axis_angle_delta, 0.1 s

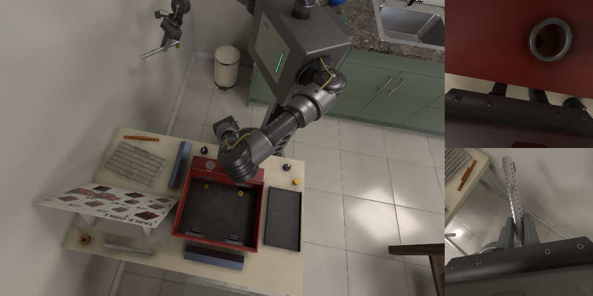R 491 -378 244, 57 15 -81, 25 -97 0, 18. L 369 240 20, 9 15 -98, 85 -53 0, 32. Base. Camera 585 589 1027, -19 -39 -90, -93 36 5

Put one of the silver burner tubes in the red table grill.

right position: 0.0 0.0 0.0; rotation: 0.05 -1.00 0.05 0.1; gripper: 0.0
left position: 0.0 0.0 0.0; rotation: -0.98 0.18 -0.06 0.1; gripper: 3.8
base: 0.0 0.0 0.0
